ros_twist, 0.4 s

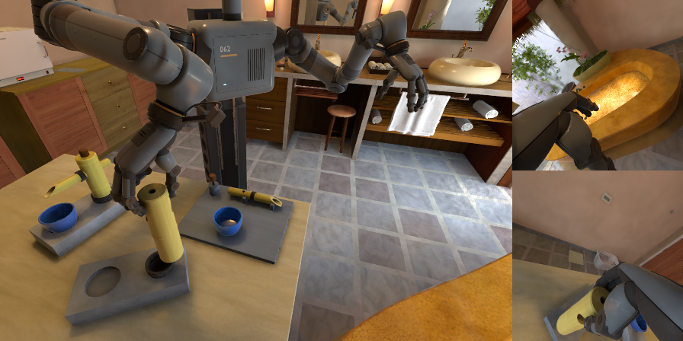R 552 -406 252, 1 0 -100, 19 -98 0, 42, tips 17 18 124, 26 76 125, 6 76 124, -14 43 56. L 501 342 288, 0 0 -100, -100 0 0, 96, tips 17 13 122, 29 -106 123, 6 -107 125, -18 -107 121. Base. Camera 930 -415 553, -70 41 -58, 50 87 1

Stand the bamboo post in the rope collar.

right_twist: {linear: {x: -0.038, y: -0.063, z: -0.028}, angular: {x: 0.00, y: 0.01, z: -0.47}}
right_gripper: {position: 0.027}
right_thumb: {thumb_x: 0.000, thumb_y: 0.000, thumb_z: 0.000}
right_index: {index_x: 0.000, index_y: 0.000, index_z: 0.000}
right_middle: {middle_x: 0.000, middle_y: 0.000, middle_z: 0.000}
right_ring: {ring_x: 0.000, ring_y: 0.000, ring_z: 0.000}
left_twist: {linear: {x: 0.000, y: 0.000, z: 0.000}, angular: {x: 0.00, y: 0.00, z: 0.00}}
left_gripper: {position: 0.096}
left_thumb: {thumb_x: 0.000, thumb_y: 0.000, thumb_z: 0.000}
left_index: {index_x: 0.000, index_y: 0.000, index_z: 0.000}
left_middle: {middle_x: 0.000, middle_y: 0.000, middle_z: 0.000}
left_ring: {ring_x: 0.000, ring_y: 0.000, ring_z: 0.000}
cmd_vel: {linear: {x: 0.000, y: 0.000}, angular: {z: 0.000}}
